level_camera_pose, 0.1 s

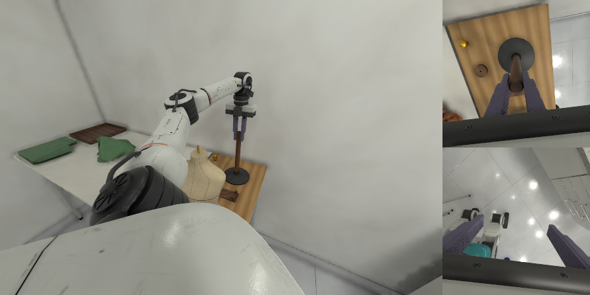R 352 193 -256, 0 100 0, 34 0 -94, 128. L 86 323 651, 0 100 0, 89 0 -46, 24. Base. Head 70 30. Camera 568, 0 50 86, 100 0 0
R588548186500600500534500406128 L522581413500600500589500454024 B500500500 E500500

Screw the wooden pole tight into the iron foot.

L521581413500600499587499450036
